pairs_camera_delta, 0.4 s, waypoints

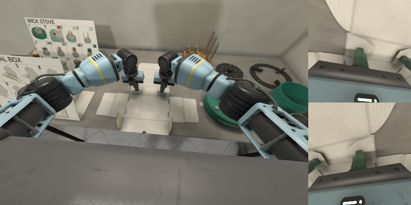R 48 -74 653, -7 52 85, 99 12 1, 0. L -105 -85 660, 7 53 85, 99 3 -11, 0. Base. Head 5 58. Camera 534, 0 -53 -85

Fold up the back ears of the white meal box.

R: position x=-4 y=-7 z=-9 rotation rx=+0.3 ry=-3.5 rz=-6.9 grip=+1 | L: position x=-1 y=-16 z=-33 rotation rx=-0.7 ry=+1.4 rz=-0.9 grip=+1 | base forward=+0 left=+0 turn_left=+0.0
